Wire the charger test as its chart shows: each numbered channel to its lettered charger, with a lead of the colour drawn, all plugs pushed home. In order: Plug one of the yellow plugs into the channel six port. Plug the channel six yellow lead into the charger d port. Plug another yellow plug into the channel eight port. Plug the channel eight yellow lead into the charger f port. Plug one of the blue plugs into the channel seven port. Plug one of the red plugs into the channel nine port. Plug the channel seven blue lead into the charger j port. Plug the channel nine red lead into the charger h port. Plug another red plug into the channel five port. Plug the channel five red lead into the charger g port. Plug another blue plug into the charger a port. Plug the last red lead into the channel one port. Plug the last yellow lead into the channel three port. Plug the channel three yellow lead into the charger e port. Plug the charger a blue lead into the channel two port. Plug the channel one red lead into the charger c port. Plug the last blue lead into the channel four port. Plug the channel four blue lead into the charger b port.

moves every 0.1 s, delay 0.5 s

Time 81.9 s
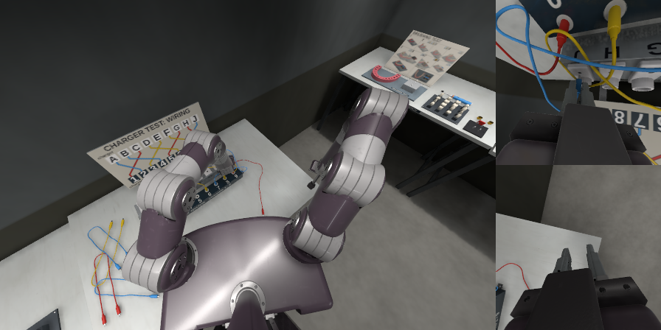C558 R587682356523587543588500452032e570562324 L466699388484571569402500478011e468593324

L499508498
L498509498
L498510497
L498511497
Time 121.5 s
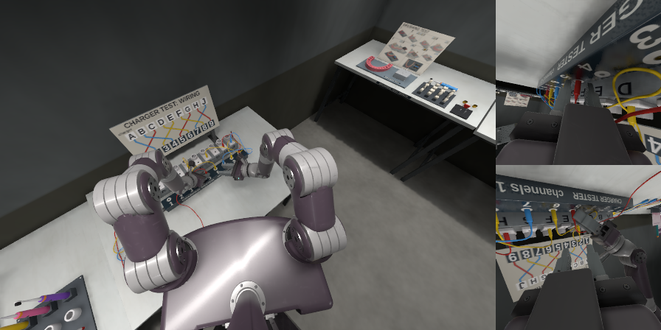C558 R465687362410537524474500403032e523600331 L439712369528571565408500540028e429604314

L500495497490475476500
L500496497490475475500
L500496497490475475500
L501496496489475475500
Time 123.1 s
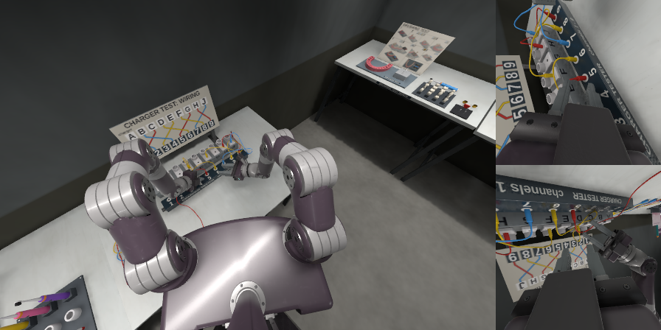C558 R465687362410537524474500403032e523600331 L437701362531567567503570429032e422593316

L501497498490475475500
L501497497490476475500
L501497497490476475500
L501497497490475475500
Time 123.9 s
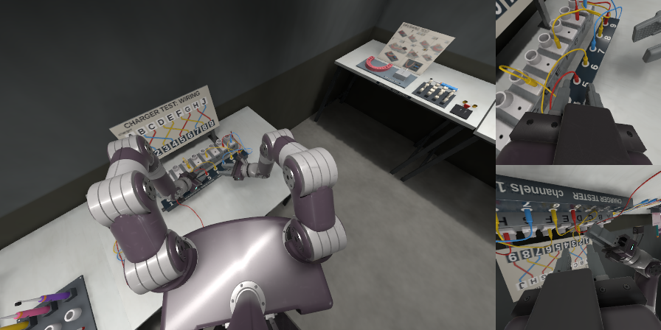C558 R465687362410537524474500403032e523600331 L437699360529565570589509454032e421592318

L501497497489475475500
L501497497490476475500
L502498496490476475500
L502497497490475475500
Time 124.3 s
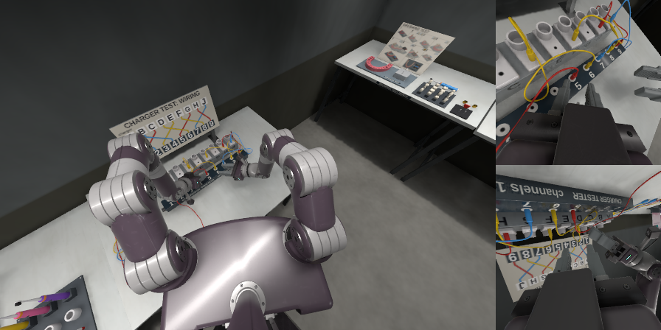C558 R465687362410537524474500403032e523600331 L438698359527566570594468493032e422591319

L502497497490475476500
L502497497490475476500
L502498497490475475500
L502498497490475475500
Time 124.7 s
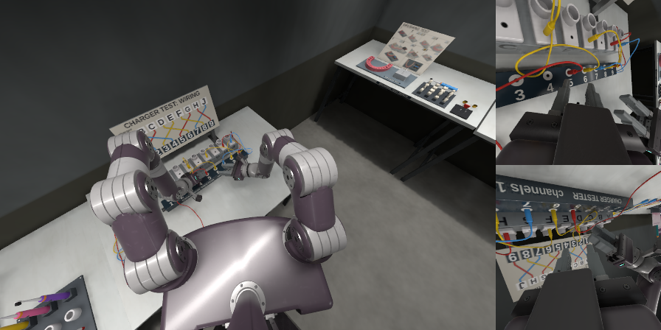C558 R465687362410537524474500403032e523600331 L438697358526567570570437534032e422589320

L502497497490475475500
L502497497490475475500
L503497496490475475500
L503497496490475475500
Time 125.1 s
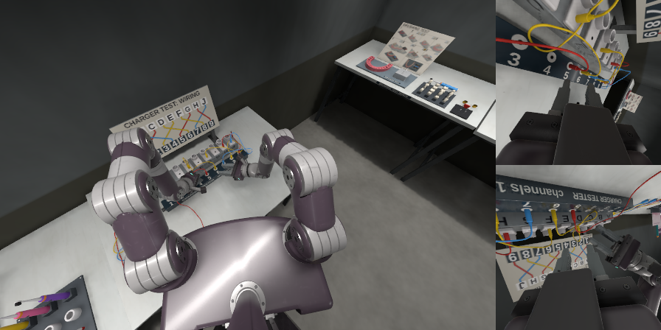C558 R465687362410537524474500403032e523600331 L439696357525568569523427564032e423588321

L502496497490475475500
L502496497490475475500
L503497496489475475500
L503497496490476476500
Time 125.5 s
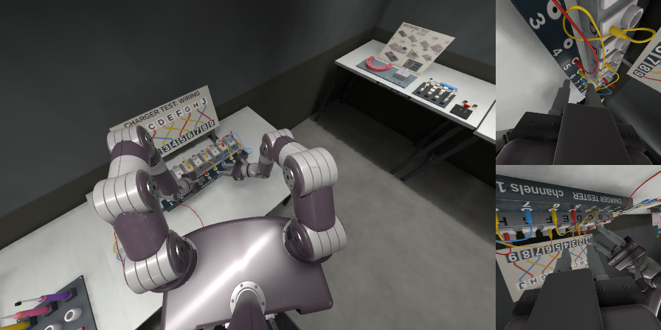C558 R465687362410537524474500403032e523600331 L440695356525570567469440574032e423586321

L503496496491479479500
L502496497493483483500
L502498497496490490500
hold
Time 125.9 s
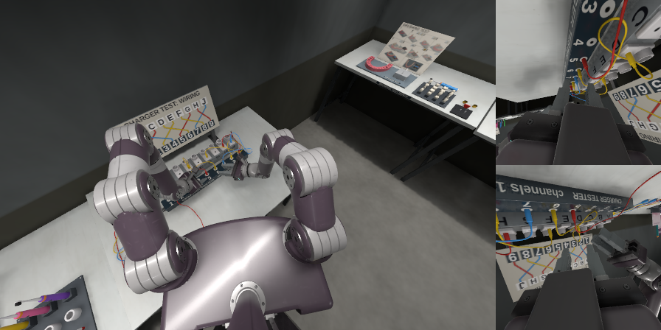C558 R465687362410537524474500403032e523600331 L440694355527571566425473560032e423584322

hold
hold
B500505500
B501517501
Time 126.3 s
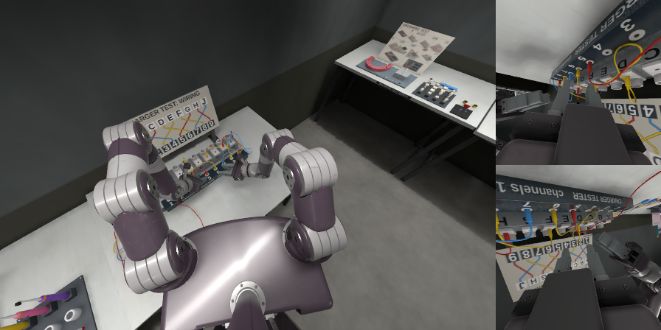C558 R465687362410537524474500403032e523600331 L441693354528571565408500540032e423583322

B503531503
B503539504
B503538503
B502526502
hold
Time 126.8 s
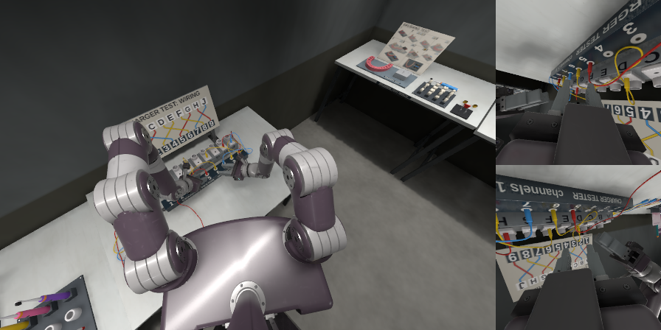C558 R465687362410537524474500403032e520600331 L440693354528571565408500540032e419583321

hold
hold
hold
hold
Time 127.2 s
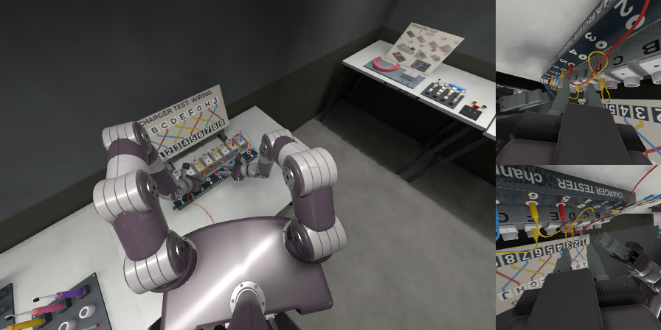C558 R467688362411538524474500403032e525600331 L443694354529571565408501540032e425583322

hold
hold
hold
hold
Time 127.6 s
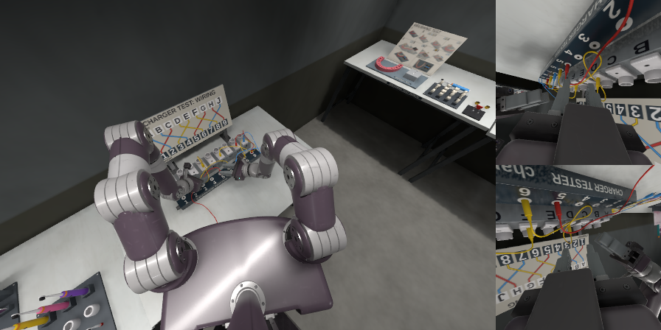C558 R465687362410537524474500403032e521600331 L441693354528571565408499540032e421583322

hold
L502493494501506505500
L504488489501514510500
L507493484501521515500
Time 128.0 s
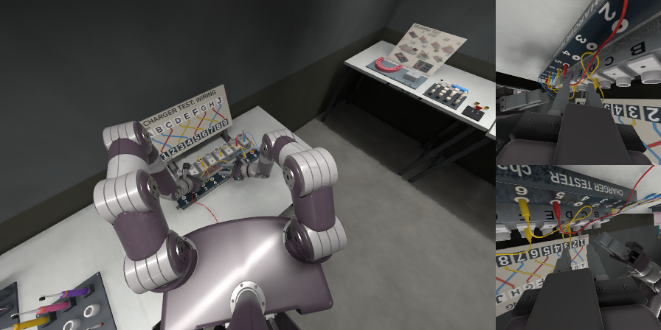C558 R466688362410537524474500403032e524600331 L442693354528571565408500540032e423583322

L509500480502527519500
L509503479503530520500
L508504480503531519500
L507504481503532518500
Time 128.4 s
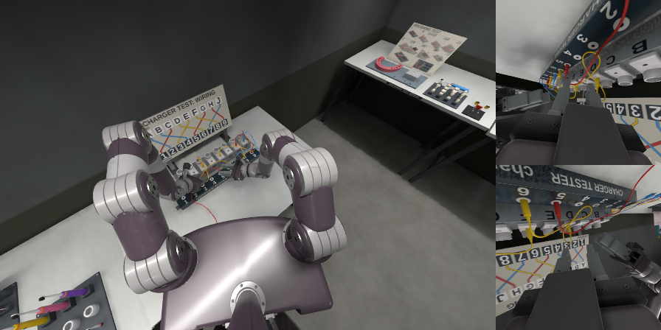C558 R465688362410537524474500403032e523600331 L442691352529572564411495546032e423580320

L507504483504532517500
L507504483504533515500
L507504484504533514500
L507504484504533514500
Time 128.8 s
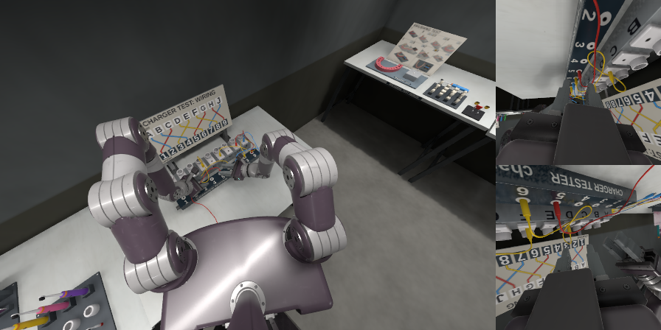C558 R465687362410537524474500403032e523600331 L445691344531578554442471576032e425577319

L507503484504534513500
L506503484505534511500
L506504484505534510500
L506503484505535509500
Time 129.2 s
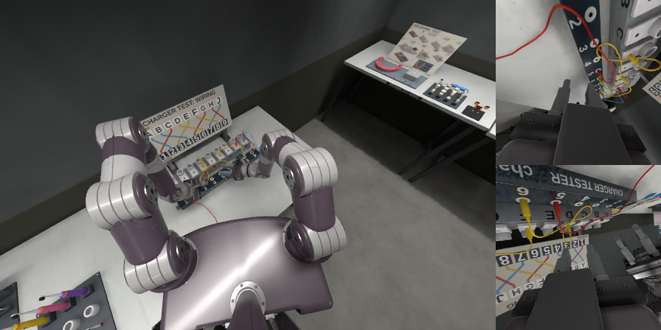C558 R465687362410537524474500403032e523600331 L448694337535584542495457590032e426576318

L506503485505535508500
L506503485505535506500
L506503485505535505500
L506503485506535504500
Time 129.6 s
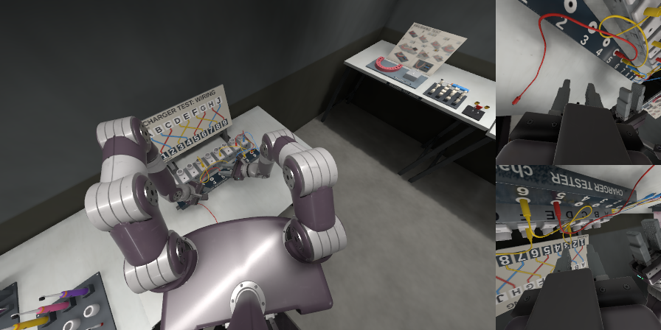C558 R465687362410537524474500403032e523600331 L451696330537588530548454575032e428576317

L506503485506535503500
L505503484506536502500
L505502485506536501500
L506502485506535500500
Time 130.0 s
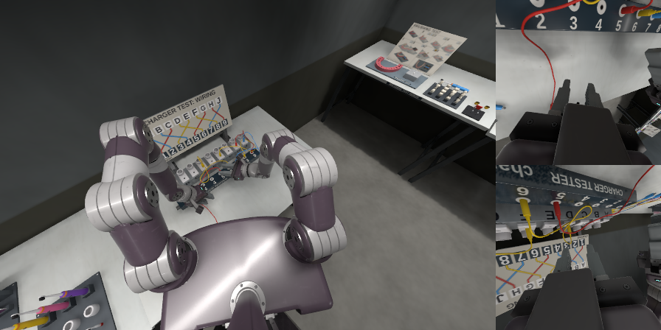C558 R465687362410537524474500403032e523600331 L453697323540590516584457534032e429576318

L506503485506535499500
L506503485506535497500
L506502484506534495500
L506502484507534493500
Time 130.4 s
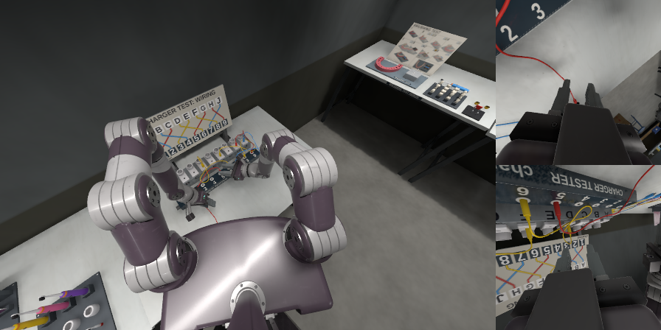C558 R465687362410537524474500403032e523600331 L455699317541591502589460479032e431577319

L506503484507534491500
L506503483507534491500
L506503484507534491500
L506503483507534490500
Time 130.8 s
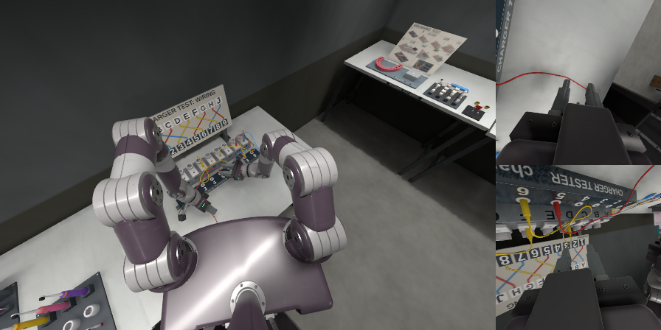C558 R465687362410537524474500403032e523600331 L458700311541590488563462432032e433579321

L505503484507533490500
L505504484506533490500
L505505483506534489500
L505506483505534489500
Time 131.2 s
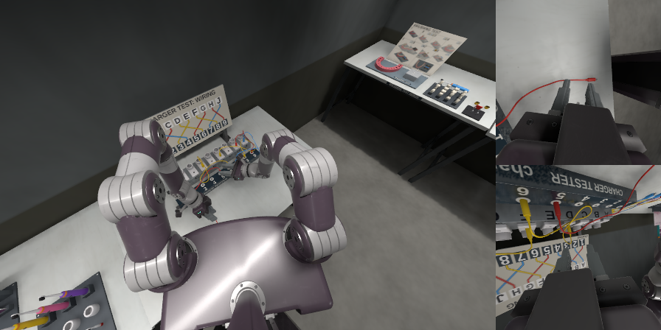C558 R465687362410537524474500403032e523600331 L460702304543587475514467407032e435583323

L504507484505533489500
L503509485505533489500
L502512487504531490500
L502518492503521493500
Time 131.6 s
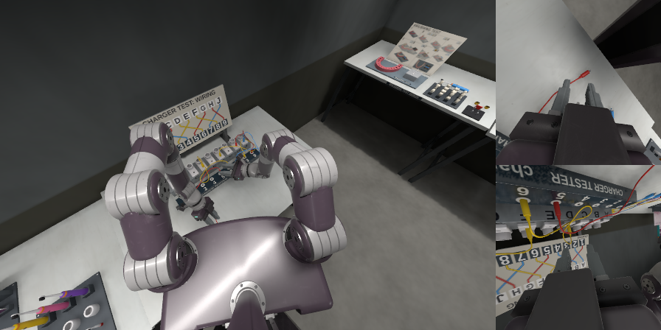C558 R465687362410537524474500403032e523600331 L462704297540583461460478411032e439588325

L501521497502510497500
Re500501501 L500513499e502513498
L499504499
hold
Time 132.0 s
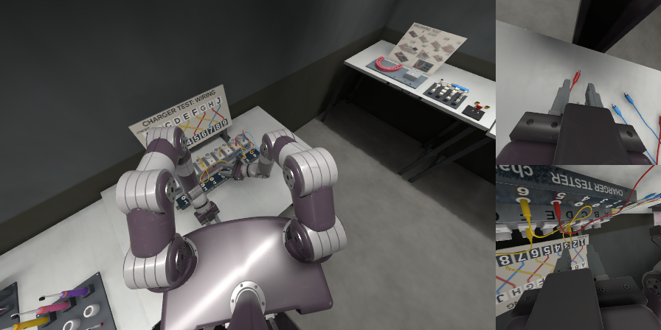C558 R465687362410537524474500403032e523600331 L464708290531580449418495443032e447594327

L500499499500500500500
hold
hold
L504502497
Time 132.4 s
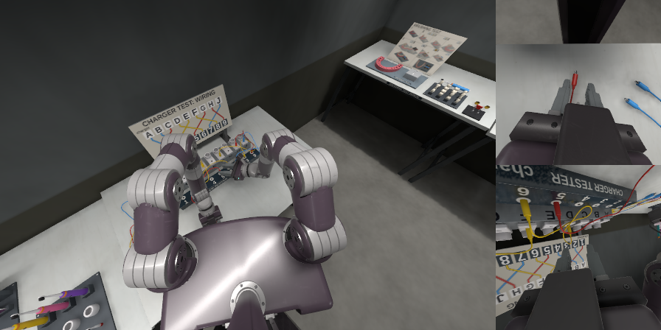C558 R465687362410537524474500403032e523599331 L464714289527580446410500456032e449599327

L507506494
L508509493
L508512493
L505512496
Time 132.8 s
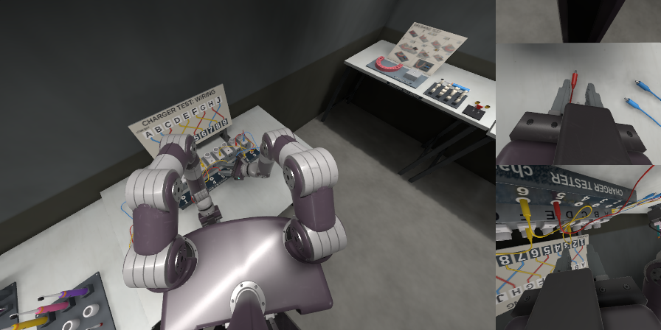C558 R465687362410537524474500403032e523599331 L464714289527580446410500456032e448599327

L502511498
L500508499
L500504499
L500502500
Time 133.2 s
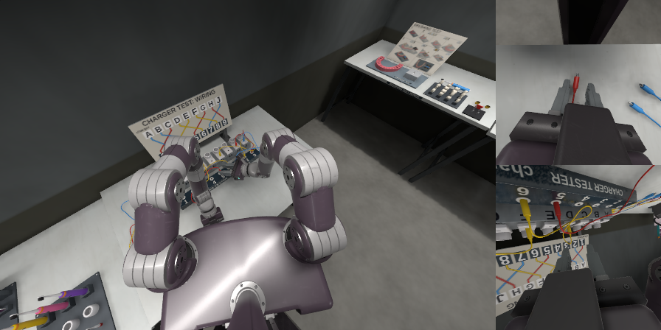C558 R465687362410537524474500403032e523599331 L467718287526580446410500456032e452604327

hold
L500499499
L500499499500500500468
hold
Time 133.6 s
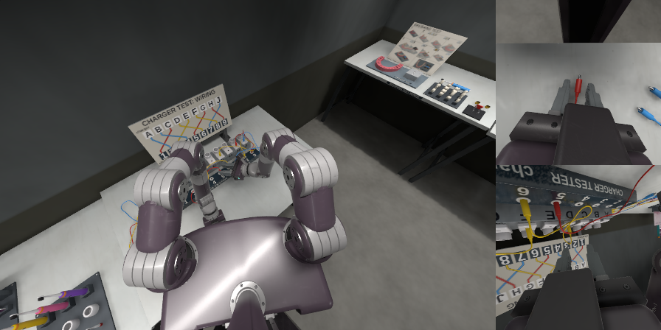C558 R465687362410537524474500403032e523599331 L467722286527580446410500456032e453607327

hold
hold
hold
hold
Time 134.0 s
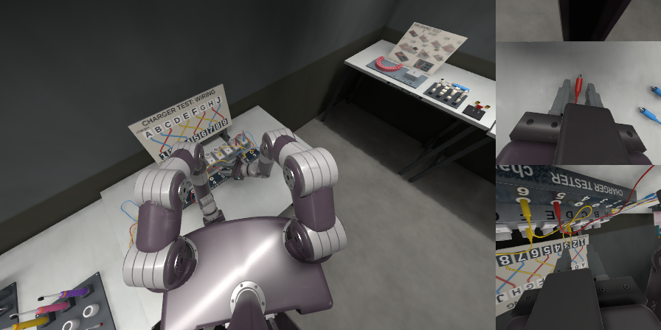C558 R465687362410537524474500403032e523599331 L467722286527580446410500456029e453608327

hold
hold
L500499498
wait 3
R514498499492507500500 L501481501502501501500
R528498499484515501500 L503464505506504501500
R536498498478520502500 L513465517512512503500
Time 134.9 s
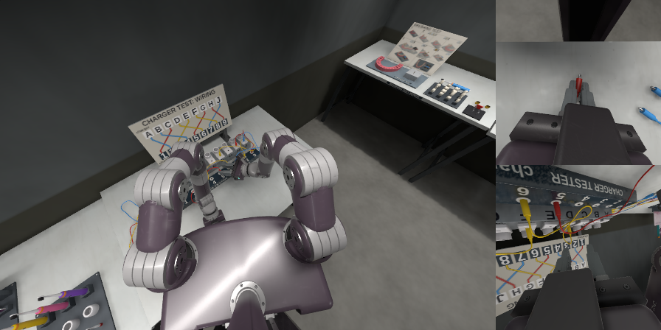C558 R465687362410537524474500403032e523599331 L467722286527580446410500456011e453608327

R539498498475523503500 L523473531518519504500
R539498499474524504500 L529481540522519504500
R536499500473525504500 L529488546525516503500
R534499500474526505500 L523490551527511502500
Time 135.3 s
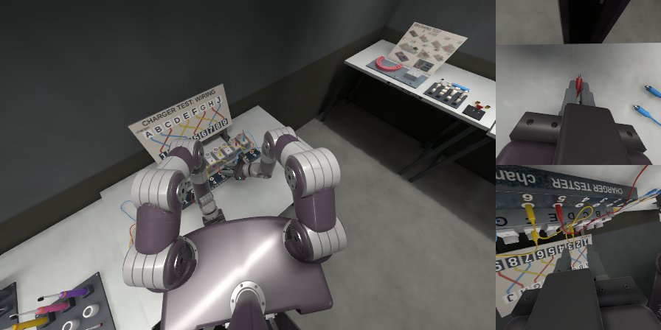C558 R472686362413540529464488407032e527596330 L468715287524583449409501458011e455598325

R532499499475526506500 L518489553528507502500
R531498498476527507500 L515488555529504502500
R531498498476528508500 L512486556529502503500
R530499498477528509500 L509485558529499504500
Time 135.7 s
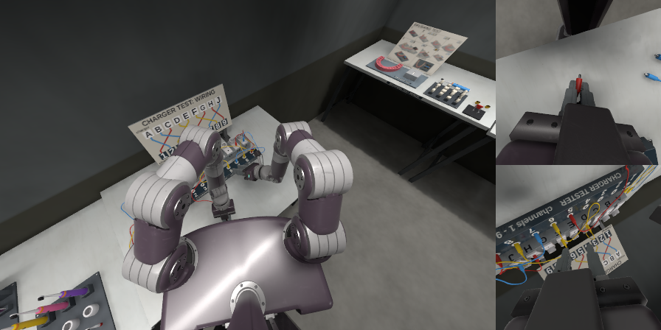C558 R488686362423549541437454438032e533589330 L479706305508596474401504485011e473581316

R530499499478528509500 L507484560529497504500
R530499499479529509500 L504483563529494505500e506511498
R529499499480530510500 L500482566528491506500
R529499499481530510500 L494481567525488506500
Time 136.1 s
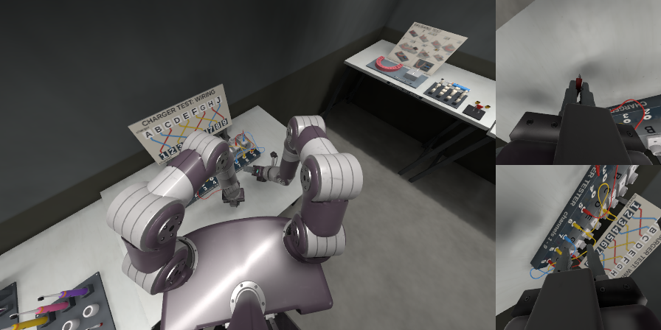C558 R503685362436558550429431488032e540583329 L486701329503599516400504495011e476577304

R530499497482531510500 L487481565523485506500
R529498497483532511500 L479483562520483505500
R528498497484532512500 L475486556515483504500
R529499498485532511500 L477495542510487503500
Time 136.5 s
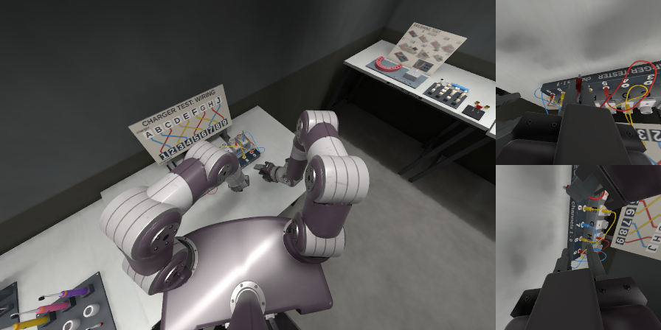C558 R516686362450566556447425540032e545579329 L488695358493584554401500487011e478582303

R529499498486532511500 L484504527506492502500
R529498497488533511500 L491505512503496501500
R530498496489534511500
R530498496490534511500
